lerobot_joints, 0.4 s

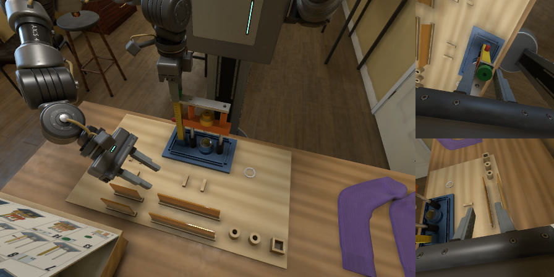R joints 103 24 -125 79 -10 38 -99, 636 -56 983, 0 77 -64, 100 0 0, 38. L joints 123 -8 -101 98 -70 30 119, 416 -64 1057, 1 0 -100, -99 -17 -1, 35. Torso joints 704. Base. Camera 829 128 1442, -59 -14 -80, -26 96 2
{"right_j1.pos": 103.3, "right_j2.pos": 24.1, "right_j3.pos": -125.2, "right_j4.pos": 78.7, "right_j5.pos": -10.2, "right_j6.pos": 37.8, "right_j7.pos": -98.7, "right_grip.pos": 35, "left_j1.pos": 123.3, "left_j2.pos": -8.2, "left_j3.pos": -100.5, "left_j4.pos": 98.1, "left_j5.pos": -69.6, "left_j6.pos": 30.0, "left_j7.pos": 118.6, "left_grip.pos": 32, "t1.pos": 703.8, "forward.pos": 0.0, "left.pos": 0.0, "turn_left.pos": 0.0}

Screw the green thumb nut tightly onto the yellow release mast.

{"right_j1.pos": 103.3, "right_j2.pos": 24.2, "right_j3.pos": -125.2, "right_j4.pos": 78.7, "right_j5.pos": -10.2, "right_j6.pos": 37.8, "right_j7.pos": -98.7, "right_grip.pos": 35, "left_j1.pos": 121.9, "left_j2.pos": -7.8, "left_j3.pos": -98.8, "left_j4.pos": 98.0, "left_j5.pos": -71.6, "left_j6.pos": 29.2, "left_j7.pos": 150.9, "left_grip.pos": 32, "t1.pos": 704.0, "forward.pos": 0.0, "left.pos": 0.0, "turn_left.pos": 0.0}
